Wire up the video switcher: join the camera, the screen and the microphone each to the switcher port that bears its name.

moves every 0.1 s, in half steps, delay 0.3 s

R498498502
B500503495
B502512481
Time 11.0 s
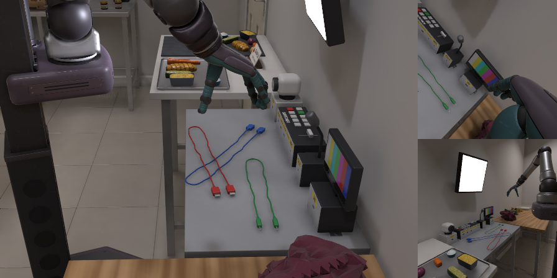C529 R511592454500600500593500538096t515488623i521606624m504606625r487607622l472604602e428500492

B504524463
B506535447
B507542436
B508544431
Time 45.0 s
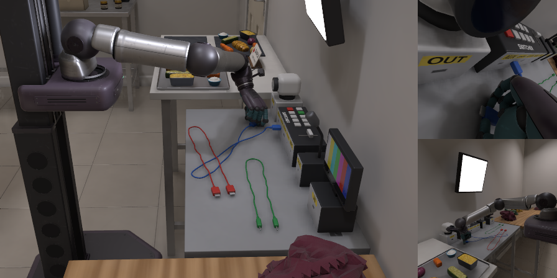C529 R540682612491599492564499423009t518530606i518563608m506545563r490543556l478542551e492603558

Rt500499500i500499500
Rt500498500i500502500
Rt499495501i499504500
Rt499495500i499505500
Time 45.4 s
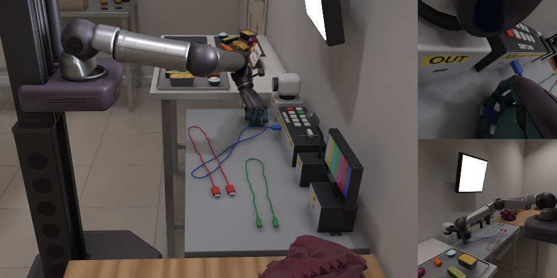C529 R540683612491599492564500423009t518530606i518563608m506545563r490543556l478542551e492603559

Rt499497500i499504500m500500501
hold
Ri500502500
R498496498502500498500
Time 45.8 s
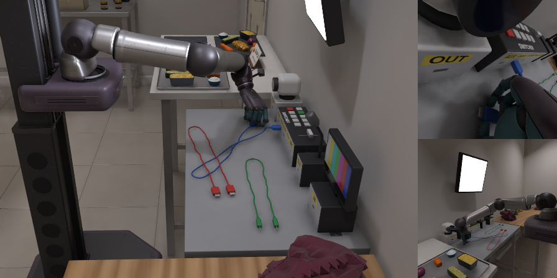C529 R540683612491599492564500423017t517525607i517568608m506545563r490543556l478542551e492603559

R497488497506500492500
R495480495511500485500m500500501r500499501l500499501
R491472490518498480500i500499500m500499505r500499502
R486474485521496475500m500500506r500498506l500499504
R481478480526494469500m500500506r500499504l501497505
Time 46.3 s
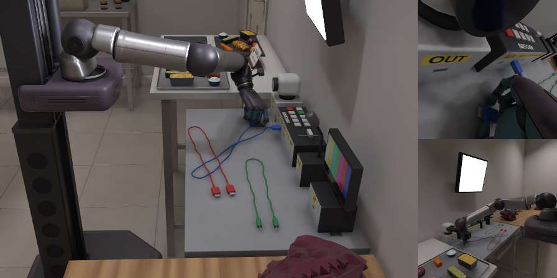C529 R539682613493600494564499423018t517524607i517570608m506545564r490543556l478542551e492603556

R476484475529492467500m500500505r500497504l501498506
R473488473531492466500m500499504r500499505l501500503e472508404
R473488471531490466500l500501503
R473490471531490466500r500501503l500500502
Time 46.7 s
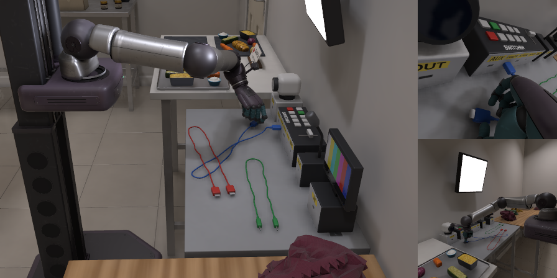C529 R538678611506600504565499424017t517524607i517569608m506544570r490541560l478540554e491601547

R476492475528490471500m500500501
R479492480523492476500r500500501
R485494489515496486500
R492496494508498492500
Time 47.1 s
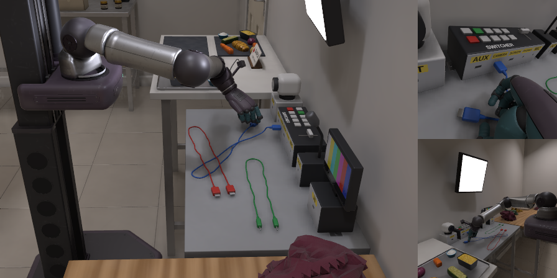C529 R535676607525594522569499428017t517525607i517569608m506543574r490540565l478539559e486602532

hold
hold
R498500498
hold
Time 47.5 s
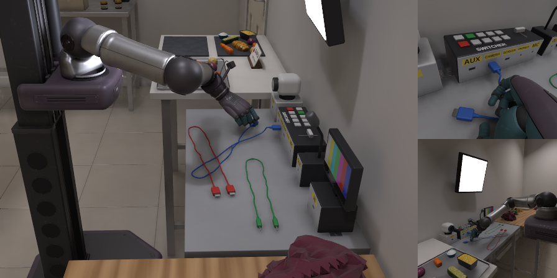C529 R533675605534588534571499430017t517525607i517569608m506543574r490540566l478539559e482603523

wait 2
R502500500500492500500t501505500i501494500
R506502499500484500500
R510506500500474502500
R511510502500470502500t500502500e486492473
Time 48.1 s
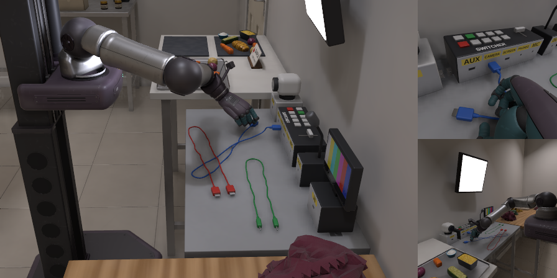C529 R533675605534588534571499430017t517525607i517569608m506543574r490540566l478539559e482603523

R512518506500474500500e489502480
R510524508500482500500t500502500e494512491
R506526509t500500499i500497499m500500499r500500499e501514504
R506524507t500501500i500499500m500500501r499500500e504510507
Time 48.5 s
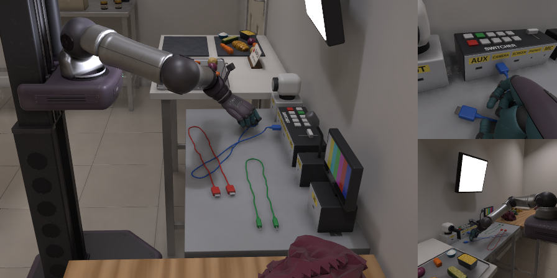C529 R534677606528588538581500441009t517530607i518563608m506543574r490540566l478539559e480601520

R503522505m500500501r500500501e504512507
R501518504i500501500m500500501r500500501
R498514502
R498508500
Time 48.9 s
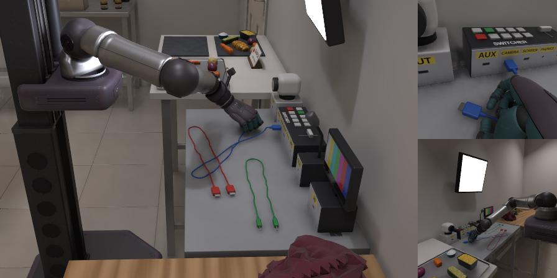C529 R536681607526588540584500446007t517531606i518562608m506543574r490540566l478539559e480603520

hold
hold
Rt500504500i500495500
hold
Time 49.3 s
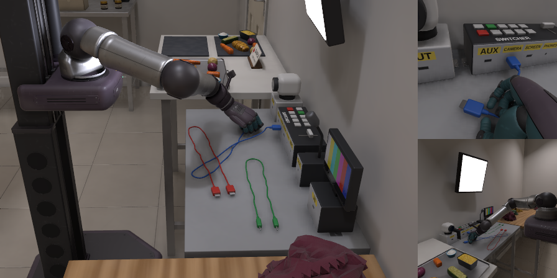C529 R536683607526588540584500446006t518532606i518563608m506543575r490540566l478539559e480605521

Rt500504500
R498504500i500495500
hold
Rt499497501i500496501
Ri500496501
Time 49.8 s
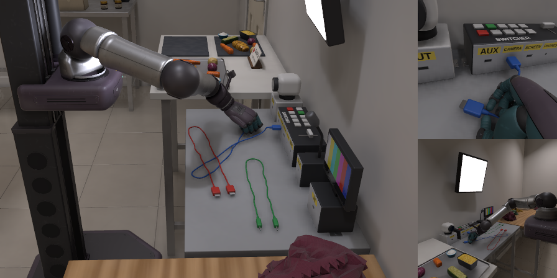C529 R536683607526588540584500446001t518535606i518558607m506543575r490540566l478539559e480605521

Rt499499500i500499500m500500499r500500499
Rt500503498i501498498m500500497r500500497l501500498
Rt500504498
Rt500504499i501497499m500500497r500500497l501501497
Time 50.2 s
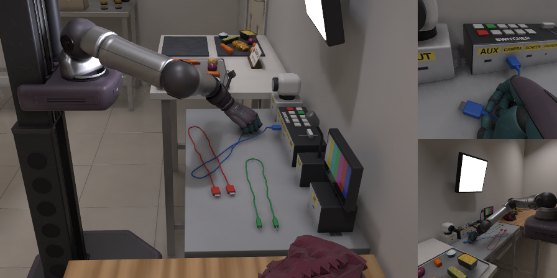C529 R536683607526588540584500445000t518535606i519554608m506543575r490540566l478539559e480605521

Ri500497499m500500497r500500497
Rm500500497r500500497l501501498
Rt500504499i500496499m500500497r500500497l500500498
hold
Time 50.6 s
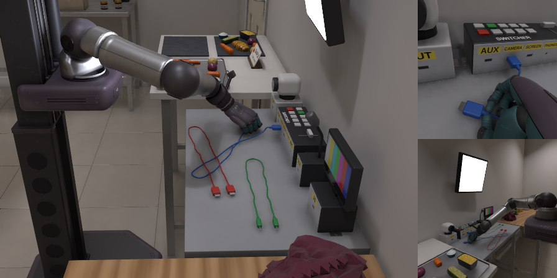C529 R536683608526588540584500446000t518536605i520554607m506543572r490540564l479539557e480605521

Rm500500497r500500497l500500498
R498500498
R498490498m500500497r500501498l500501498
R498476500500502500500
R498454511502514500500m500501498r500501499
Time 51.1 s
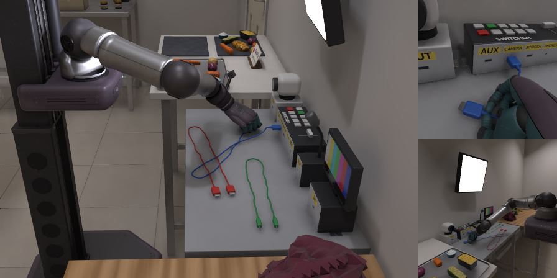C529 R536683608526588540584500446000t518536605i519553607m506543567r490540559l479540554e480605521

R499436523502528500500t500503499i501498499r500502499
R499436539500546500500m500501501r500501501l500500501e534502570
R499448551500560500500i500498499m500500503
R497472558500568500500i500497499r499500502l501500502
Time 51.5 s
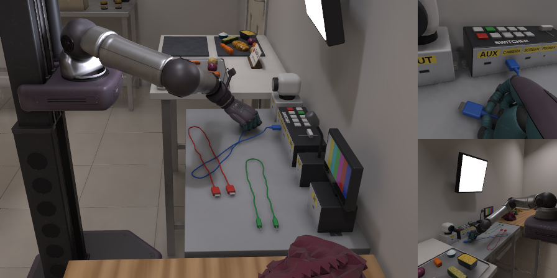C529 R536680608527588539583500444000t518536606i519553608m507544564r490541558l478541552e481603521

R497492560500572500500
R497506560498572500500t500504498i501496498m500500499l501500500
R497514558498572500500t500505498r500500499l500500499
R498514556498570500500t500503499i500497499e512512649
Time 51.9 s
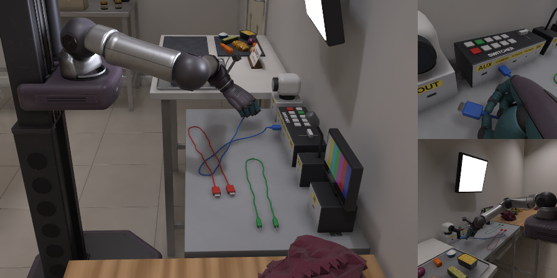C529 R537671615537588530562501422000t518536606i519553608m507544566r490542559l478541553e487604535

R501512551500564500500m500500501e507488638
R515506540500548498500r500500501l501500501e503470610
R524502525500530498500m500500502e499468578
R527500510e500474543
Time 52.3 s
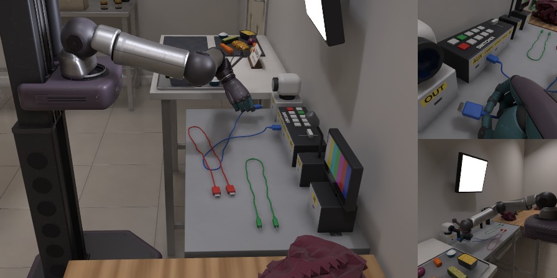C529 R537673625546588509520500402000t517536606i519553608m507544565r490542558l478541553e491609566

R523500503e499486523
R514500499
hold
hold
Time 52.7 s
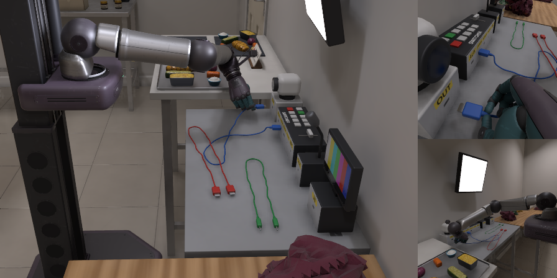C529 R541674630548588500502499400000t517536607i519553608m507544567r490542560l479541554e491605576

hold
R504498499507506503500
R508498498511510504500
R514498499511510504500
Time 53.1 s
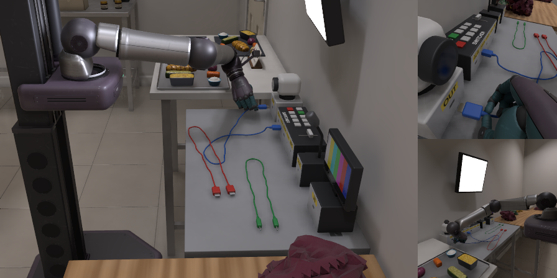C529 R542674630548588500502500400000t517536607i519553608m507544567r490542560l479541554e491605577

R516498498
R516498500
R516498500
R512498499
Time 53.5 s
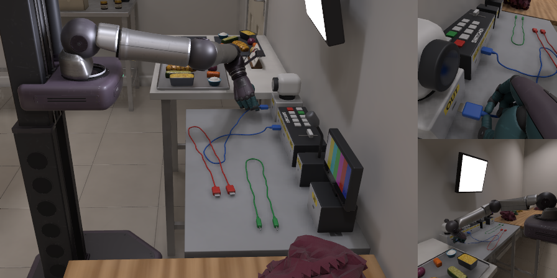C529 R544674630546589503497504400000t517536607i519553608m507544567r490542560l479541554e491605576

hold
Rr500500501l500499501
Rt502504499i501496498
Rt502504498m500500499r500500499l500500499
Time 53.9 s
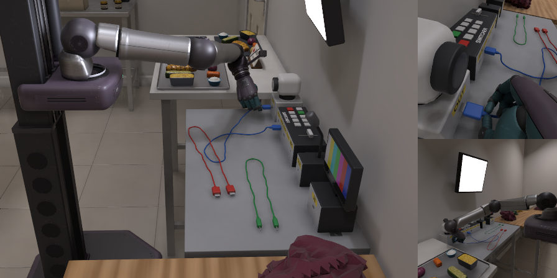C529 R547675630546589503497505400000t517536606i519553608m507544567r490542560l479541554e491605577

Rt502505498i501495497
R503496497m500500497r500501497l500501498
R508496498l500501498
R514496497t502506497m500500497r500501498
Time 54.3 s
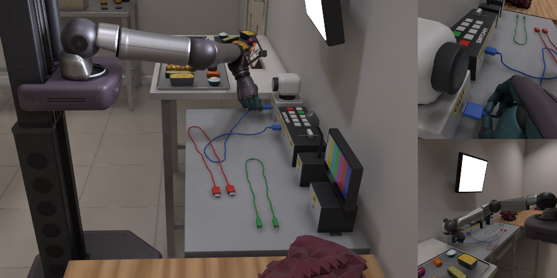C529 R547675630546589503497505400000t517536606i519553608m507544567r490542559l478540554e491605578

R516496498m500501498r500501498
R520496498502500498500
R522496497
R524496497
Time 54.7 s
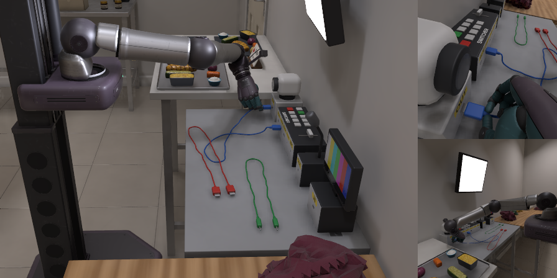C529 R547674630546589503497505400000t516537606i519554608m507544563r490543557l478541552e491605578

hold
hold
hold
R509498496
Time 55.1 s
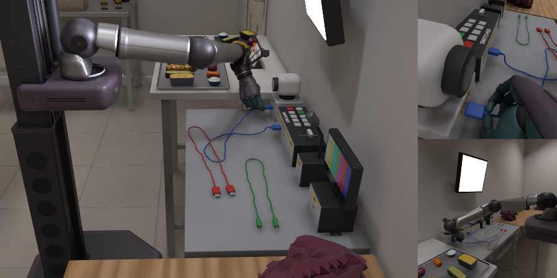C529 R549674630546589504497505400000t516537606i519554608m507545563r490543556l478541552e491605579

R503498497
R499498496
R495498497
R493498497498500502500
R491498496
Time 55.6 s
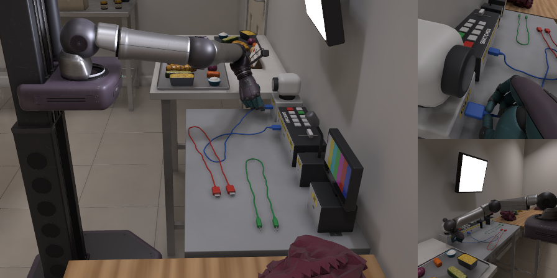C529 R549674630547588504497506400000t516537606i519554608m507545563r490543556l478541552e491605578

hold
R493498497500500500500t501504498i501496498
Rm500499502r500499501l501500501
Rr500499502
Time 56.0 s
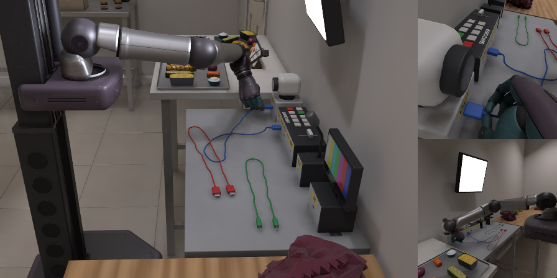C529 R548674630546589503497505400000t517537606i519553608m507545563r490543556l478541552e491605578

hold
Rt500505498i500495498
Rt500504498i500496498m500500501
R496496499t500501499i500502499m500500504r500499503l501499502
R493492497t500496500i499508499m500500505r500499504l500499503
R489484498t500495501i499509499m500498506l501498506
R486476491t500495500i499507500l500499504
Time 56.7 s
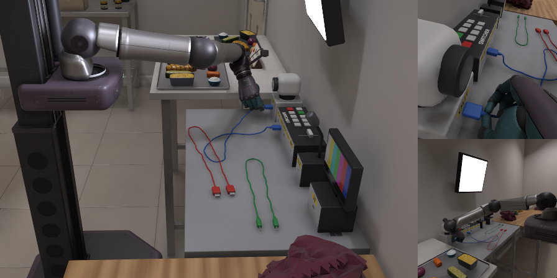C529 R548674630546589503497505400000t518536607i519554608m507544566r490542559l479541553e491604578

R484468483m500499503r500500502l500499503
R485468462l500500502
R491472434498498498500m499501502r500500502e508462437
R497480406r500500502
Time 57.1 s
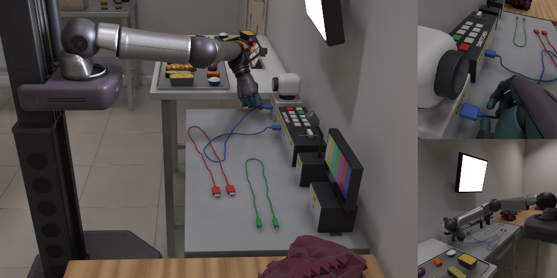C529 R546672630546589503497505400005t518532607i518562607m507542572r490541562l479539558e491603577

R503486387496496499500
R505492378496496499500m500501501r500499501
R504492376496496499500r500499501
R505494378496496499500
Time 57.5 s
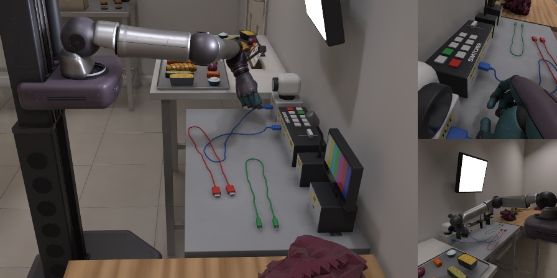C529 R545667619547588503498504400007t518531606i518563607m506543574r490541565l479539560e493598567

R504494382
R502498403498498498500e482490420
R501500434
R499504467
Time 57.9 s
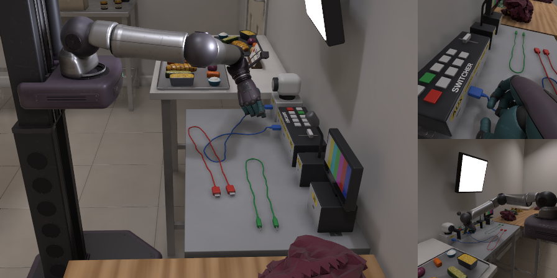C529 R547666596547588502501501400007t518531606i518563607m506543574r490540566l479539560e491592545

R499502488
hold
hold
hold
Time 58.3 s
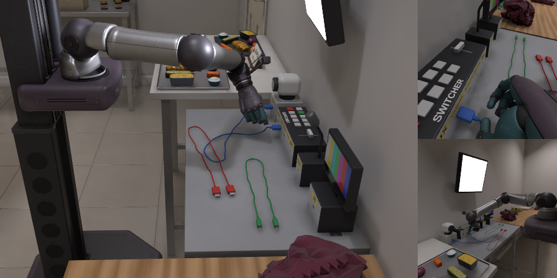C529 R547667587548588501502501400007t518531606i518563607m506544574r490540566l479539560e489592538

R504506501500502498500
R509514502498506498500
R513524505498510498500
R514528507498510500500
R512528506500508500500
